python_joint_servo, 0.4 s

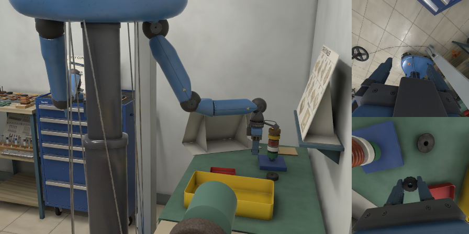R joints 92 20 73 0 -92 -165, 60 -693 928, 0 0 -100, -95 30 0, 36. L joints -2 15 93 0 -108 2, 523 199 998, 0 0 -100, 0 -100 0, 94. Torso joints 838. Base. Camera -1531 -89 1568, 95 -13 -28, -13 -99 2
right.servo_j([1.613, 0.347, 1.270, 0.001, -1.613, -2.874])
right.gripper.move(0.036)
left.servo_j([-0.037, 0.261, 1.617, 0.000, -1.878, 0.037])
left.gripper.move(0.094)
torso.move(0.838)
base.move(0.000, 0.000, 0.000)

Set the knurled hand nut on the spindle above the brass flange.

right.servo_j([1.560, 0.498, 1.302, 0.008, -1.797, -2.879])
right.gripper.move(0.028)
